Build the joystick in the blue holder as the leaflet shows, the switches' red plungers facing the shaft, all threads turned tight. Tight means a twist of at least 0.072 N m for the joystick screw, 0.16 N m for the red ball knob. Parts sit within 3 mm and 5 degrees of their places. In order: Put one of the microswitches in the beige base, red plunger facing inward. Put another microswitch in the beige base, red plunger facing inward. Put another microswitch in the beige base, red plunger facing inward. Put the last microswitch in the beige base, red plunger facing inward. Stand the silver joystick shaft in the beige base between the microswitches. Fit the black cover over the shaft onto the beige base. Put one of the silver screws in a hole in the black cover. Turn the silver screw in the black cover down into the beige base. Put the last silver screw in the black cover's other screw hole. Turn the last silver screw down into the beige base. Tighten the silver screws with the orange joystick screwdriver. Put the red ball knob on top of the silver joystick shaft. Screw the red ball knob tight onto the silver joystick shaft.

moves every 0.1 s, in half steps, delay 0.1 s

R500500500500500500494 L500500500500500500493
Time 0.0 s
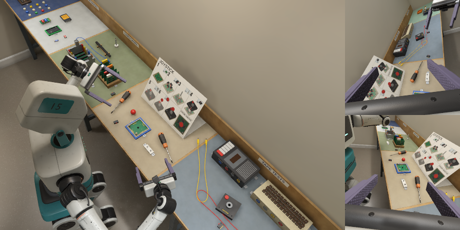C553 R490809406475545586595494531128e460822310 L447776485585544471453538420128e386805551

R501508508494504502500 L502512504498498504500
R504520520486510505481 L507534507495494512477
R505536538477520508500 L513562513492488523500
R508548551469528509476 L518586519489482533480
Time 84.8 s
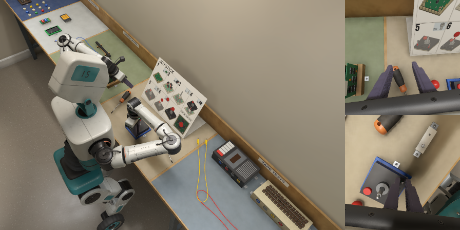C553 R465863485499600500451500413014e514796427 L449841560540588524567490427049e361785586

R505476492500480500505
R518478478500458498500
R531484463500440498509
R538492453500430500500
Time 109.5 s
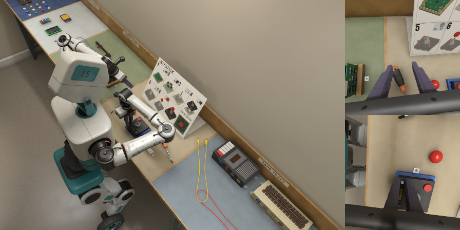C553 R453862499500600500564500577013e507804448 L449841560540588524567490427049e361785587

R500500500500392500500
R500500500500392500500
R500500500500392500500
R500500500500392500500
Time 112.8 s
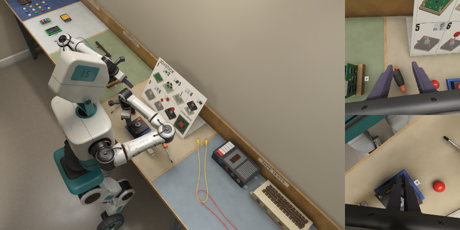C553 R453863499500600500528500596007e507804448 L449841560540588524567490427049e361785587

R500500500500608500500
R500500500500608500500
R500500500500608500500
R500500498500608502500
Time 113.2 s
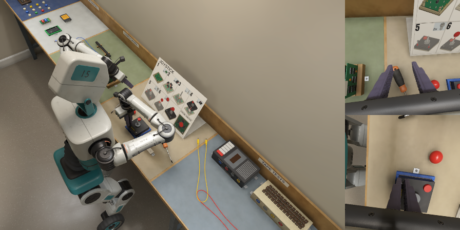C553 R453863499500600500589500546007e507803448 L449841560540588524567490427049e361785587

R500500498500608502500
R500500500500608500500e498484500
R500500500498608500500
R500500500498608500500
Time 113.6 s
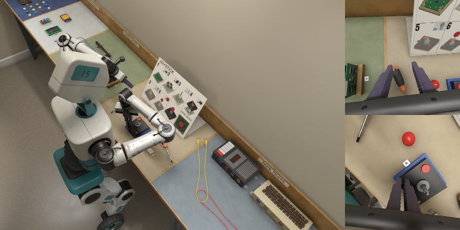C553 R453863499500600500594500467007e507800447 L449841560540588524567490427049e361785586

R500500500500608500500
R500500500500608500500
R500500500500608500500
R500500500500608500500
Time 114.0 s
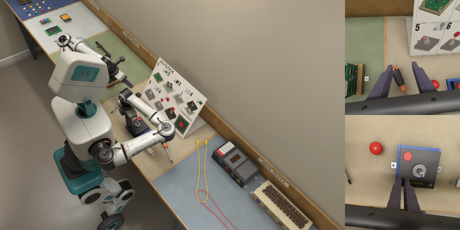C553 R453863499499600500540500409007e507798447 L449841560540588524567490427049e361785586

R500500500500608500500
R500500500500602500510
R500500500500568500506
R500500500500532500500
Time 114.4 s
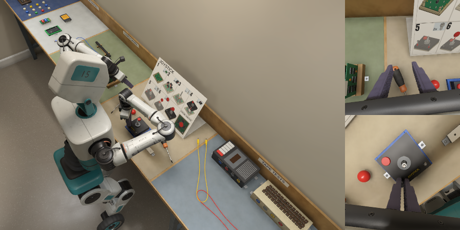C553 R453863499500600500473500404007e507796447 L449841560540588524567490427049e361785586

hold
R500500500500494500500
R500500500500456500500
R500500500500416500500
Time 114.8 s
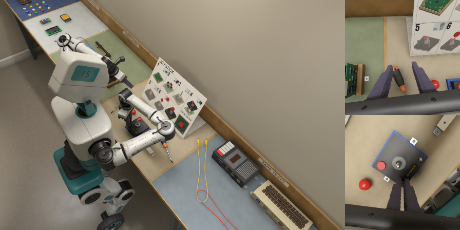C553 R453863499500600500465500406007e507796447 L449841560540588524567490427049e361785587

R500500500500398500500
R500500500500396500500
R500500500500394500500
R500500500500394500500
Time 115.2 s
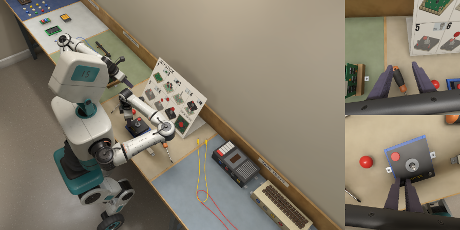C553 R453863499499600500529500404013e507798447 L449841560540588524567490427049e361785586

R498500500500394500500
R500500500500394500500
R500500500502396500500
R500500500502396500500
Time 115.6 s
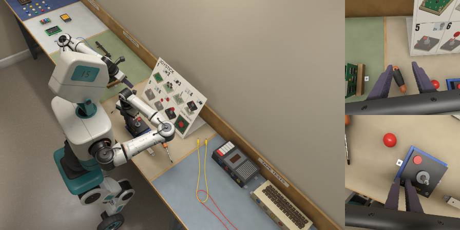C553 R453863499500600499593500463013e507801447 L449841560540588524567490427049e361785586

R500500500500394500500
R500500500500394500500
R500500500500394500500
R500500500500394500500
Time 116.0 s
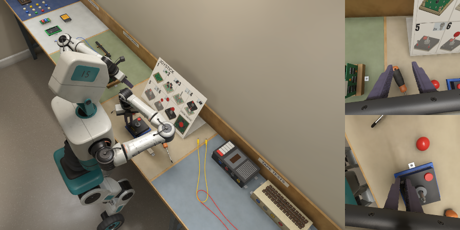C553 R453863499500600500592500540013e507803448 L449841560540588524567490427049e361785586

R500500500500396500500
R500500500502396500500
R500500500502394500500
R500500500500394498500
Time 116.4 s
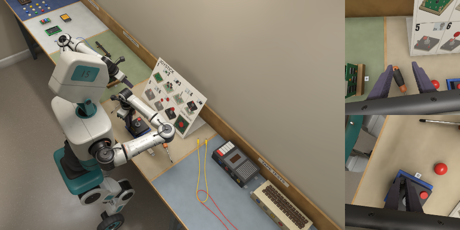C553 R453863499500600500536500593013e507805448 L449841560540588524567490427049e361785586

R500500500500394498500
R500500500500394500500
R500500500500396500500
R500500500500396500500
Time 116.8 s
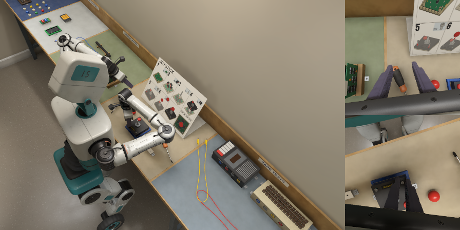C553 R453863499500600500467500595013e507806448 L449841560540588524567490427049e361785586

R500500500500394500500
R500500500500394500500
R500500500500394498500
R500500502500402498486
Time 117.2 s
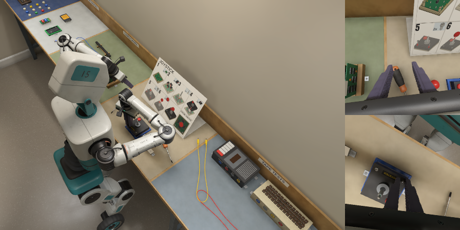C553 R453863499500600500410499543013e507807448 L449841560540588524567490427049e361785586

R500500500500434500500
R500500500500468500500
hold
R500500500500498500500
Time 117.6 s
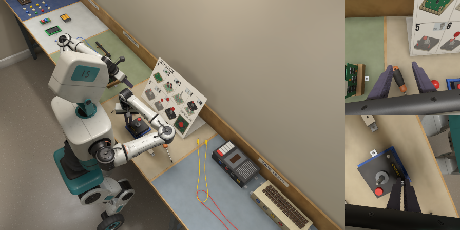C553 R453863499500600500400500494007e507808448 L449841560540588524567490427049e361785586

hold
hold
R500500500500544500500
R500500500500590500500
R500500500500606500500
